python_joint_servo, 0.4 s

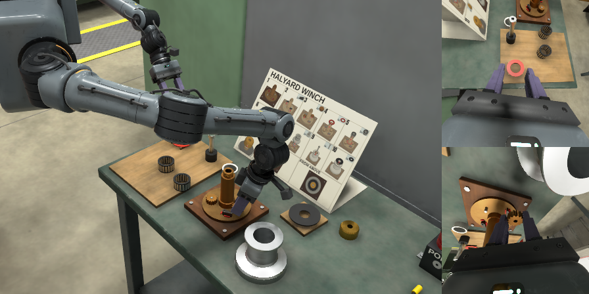R joints 95 46 -120 77 -74 27 -27, 475 -356 101, -29 19 -94, -56 -83 0, 32. L joints 67 70 -88 127 -36 -1 -115, 403 137 158, 22 -68 -70, -95 -31 0, 44. Torso joints 488. Base. Camera 121 -1312 1050, 24 77 -60, 96 -27 3
right.servo_j([1.654, 0.807, -2.089, 1.341, -1.295, 0.476, -0.470])
right.gripper.move(0.032)
left.servo_j([1.166, 1.216, -1.538, 2.217, -0.625, -0.026, -2.000])
left.gripper.move(0.044)
torso.move(0.488)
base.move(0.000, 0.000, 0.000)

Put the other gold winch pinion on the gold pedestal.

right.servo_j([1.604, 0.533, -2.116, 1.023, -1.318, 0.590, -0.583])
right.gripper.move(0.000)
left.servo_j([1.163, 1.214, -1.539, 2.218, -0.622, -0.028, -2.000])
